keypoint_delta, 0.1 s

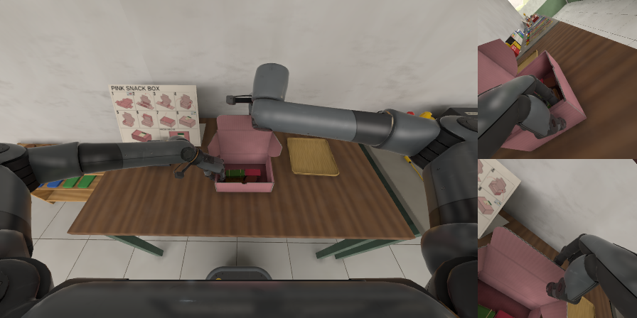R 54 360 465, 1 100 8, 1 -8 100, 11, tips 17 26 123, 25 64 125, 6 44 75, -13 40 67. L -92 593 367, 4 100 2, -100 4 -5, 0, tips 16 -36 124, 24 -56 123, 6 -46 61, -13 -42 57. Base. Head 0 52. Camera 1427, 0 78 62, 100 0 0

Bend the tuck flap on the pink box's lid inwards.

R500502504501500504500501492t500504500i499494499m500500500r500500500 L500516500499500495500500495t503484495i499508497m500501503r500501500 B500500500
